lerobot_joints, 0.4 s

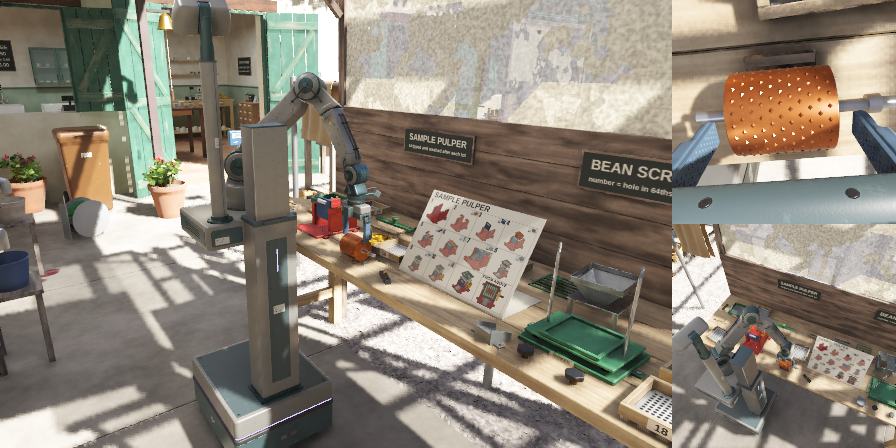R joints 124 39 -26 115 31 33 -82, -312 -264 93, 0 0 -100, -100 -1 0, 110. Torso joints 569. Base. Camera -1583 691 652, 79 -54 -31, -56 -83 0
{"j1.pos": 123.9, "j2.pos": 38.8, "j3.pos": -26.0, "j4.pos": 115.3, "j5.pos": 31.2, "j6.pos": 32.5, "j7.pos": -82.4, "grip.pos": 100, "t1.pos": 568.6, "forward.pos": 0.0, "left.pos": 0.0, "turn_left.pos": 0.0}

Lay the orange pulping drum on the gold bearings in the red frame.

{"j1.pos": 125.4, "j2.pos": 40.9, "j3.pos": -24.1, "j4.pos": 115.4, "j5.pos": 32.8, "j6.pos": 30.1, "j7.pos": -83.8, "grip.pos": 100, "t1.pos": 568.7, "forward.pos": -0.2, "left.pos": 0.0, "turn_left.pos": 0.0}
